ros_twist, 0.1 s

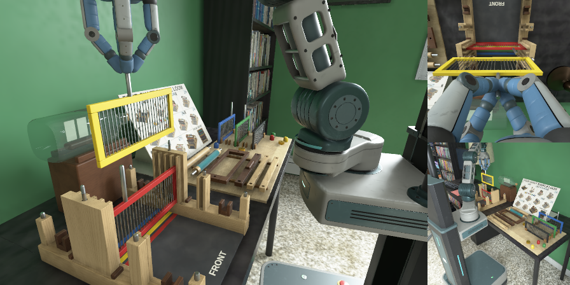R 516 298 375, 0 -1 -100, 81 59 0, 0, tips 0 -10 157, 9 0 157, 0 9 158, -11 0 157. Base. Camera 268 679 388, 23 -92 -33, -97 -25 2

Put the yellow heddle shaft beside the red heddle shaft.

twist: {linear: {x: 0.006, y: 0.029, z: -0.098}, angular: {x: 0.00, y: 0.00, z: 0.00}}
gripper: {position: 0.000}
thumb: {thumb_x: 0.000, thumb_y: 0.000, thumb_z: 0.000}
index: {index_x: 0.000, index_y: 0.000, index_z: 0.000}
middle: {middle_x: 0.000, middle_y: 0.000, middle_z: 0.000}
ring: {ring_x: 0.000, ring_y: 0.000, ring_z: 0.000}
cmd_vel: {linear: {x: 0.000, y: 0.000}, angular: {z: 0.00}}
